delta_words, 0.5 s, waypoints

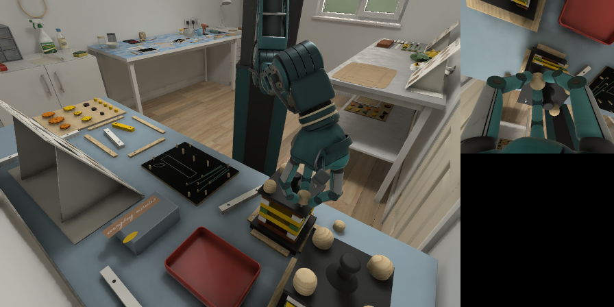R 159 338 336, 0 100 0, -69 0 72, 21, tips 0 -18 152, 17 10 152, -17 10 152. Base. Camera 501, 2 58 81, 100 -3 0

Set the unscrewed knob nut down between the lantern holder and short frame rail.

R left 56 up 36 away 17 cw 4 close 15t500510496i489492495m511493495 B500500500
